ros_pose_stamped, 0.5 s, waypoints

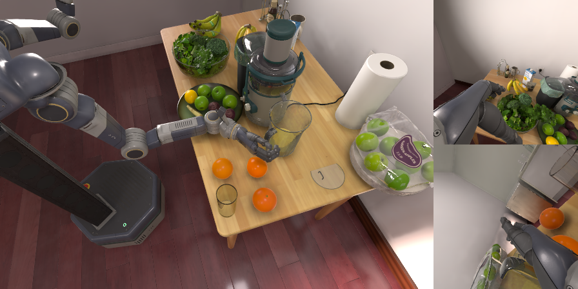R 472 -688 163, 69 -72 13, -71 -70 -10, 0, tips 64 96 79, 23 80 105, 4 84 112, -13 78 106, -31 68 91. L 614 61 400, -3 -69 -73, -100 8 -4, 96, tips 15 12 123, 21 -106 124, 4 -106 125, -13 -107 122, -28 -104 102. Camera 17 -818 824, 40 35 -85, 62 -79 -4
right_pose: {position: {x: 0.4717, y: -0.6882, z: 0.1629}, orientation: {x: 0.594, y: -0.291, z: 0.704, w: 0.258}}
right_gripper: {position: 0.0000}
right_thumb: {thumb_x: 0.0645, thumb_y: 0.0960, thumb_z: 0.0795}
right_index: {index_x: 0.0231, index_y: 0.0804, index_z: 0.1048}
right_middle: {middle_x: 0.0044, middle_y: 0.0841, middle_z: 0.1115}
right_ring: {ring_x: -0.0135, ring_y: 0.0784, ring_z: 0.1059}
right_little: {little_x: -0.0312, little_y: 0.0682, little_z: 0.0908}
left_pose: {position: {x: 0.6135, y: 0.0606, z: 0.4004}, orientation: {x: 0.623, y: -0.689, z: 0.264, w: 0.260}}
left_gripper: {position: 0.0960}
left_thumb: {thumb_x: 0.0150, thumb_y: 0.0119, thumb_z: 0.1231}
left_index: {index_x: 0.0211, index_y: -0.1056, index_z: 0.1242}
left_middle: {middle_x: 0.0040, middle_y: -0.1062, middle_z: 0.1253}
left_ring: {ring_x: -0.0126, ring_y: -0.1069, ring_z: 0.1215}
left_little: {little_x: -0.0281, little_y: -0.1044, little_z: 0.1022}

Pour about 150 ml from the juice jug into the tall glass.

right_pose: {position: {x: 0.4980, y: -0.6909, z: 0.1460}, orientation: {x: 0.594, y: -0.291, z: 0.704, w: 0.258}}
right_thumb: {thumb_x: 0.0650, thumb_y: 0.0963, thumb_z: 0.0788}
right_index: {index_x: 0.0231, index_y: 0.0811, index_z: 0.1051}
right_middle: {middle_x: 0.0044, middle_y: 0.0839, middle_z: 0.1115}
right_ring: {ring_x: -0.0135, ring_y: 0.0783, ring_z: 0.1059}
right_little: {little_x: -0.0312, little_y: 0.0681, little_z: 0.0908}
left_pose: {position: {x: 0.6135, y: 0.0605, z: 0.4004}, orientation: {x: 0.623, y: -0.689, z: 0.265, w: 0.259}}
